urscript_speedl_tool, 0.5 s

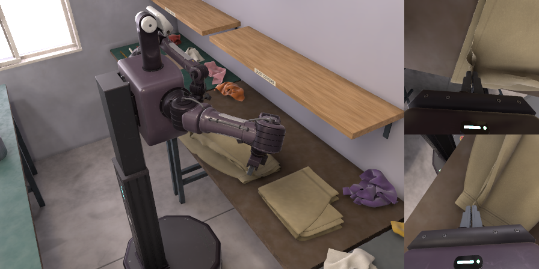R 132 1133 1242, -25 96 11, 35 -1 94, 3. L -116 1128 1593, -16 96 -22, 68 -5 -74, 3. Base. Camera 1176, -4 59 80, 100 7 0

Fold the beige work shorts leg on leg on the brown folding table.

speedl(in_tool([0.008, -0.013, 0.020, 0.05, -0.02, -0.06]), a=5) # right
rq_move(254) # right
speedl(in_tool([-0.019, -0.007, 0.033, 0.13, 0.00, 0.13]), a=5) # left
rq_move(255) # left
set_base([0.000, 0.000, 0.000])
